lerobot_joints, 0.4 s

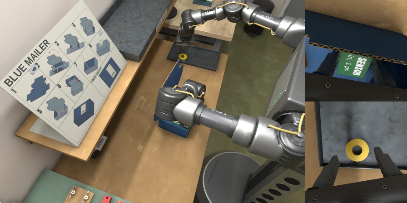R joints 88 23 -122 52 -65 4 9, 665 -390 74, 10 -22 -97, -91 -41 0, 67. L joints 86 5 -122 104 -61 -22 12, 448 76 22, 17 1 -98, -7 100 0, 57. Torso joints 766. Base. Camera 269 705 1073, 29 -52 -80, -87 -50 0
{"right_j1.pos": 88.2, "right_j2.pos": 22.8, "right_j3.pos": -122.3, "right_j4.pos": 51.7, "right_j5.pos": -64.6, "right_j6.pos": 4.5, "right_j7.pos": 9.3, "right_grip.pos": 61, "left_j1.pos": 85.7, "left_j2.pos": 5.0, "left_j3.pos": -122.2, "left_j4.pos": 104.4, "left_j5.pos": -61.2, "left_j6.pos": -21.7, "left_j7.pos": 11.7, "left_grip.pos": 52, "t1.pos": 765.8, "forward.pos": 0.0, "left.pos": 0.0, "turn_left.pos": 0.0}

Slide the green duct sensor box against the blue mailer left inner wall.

{"right_j1.pos": 88.2, "right_j2.pos": 22.9, "right_j3.pos": -122.3, "right_j4.pos": 51.8, "right_j5.pos": -64.6, "right_j6.pos": 4.4, "right_j7.pos": 9.3, "right_grip.pos": 61, "left_j1.pos": 85.7, "left_j2.pos": 6.1, "left_j3.pos": -122.0, "left_j4.pos": 100.8, "left_j5.pos": -59.6, "left_j6.pos": -20.1, "left_j7.pos": 7.1, "left_grip.pos": 61, "t1.pos": 765.9, "forward.pos": 0.0, "left.pos": 0.0, "turn_left.pos": 0.0}
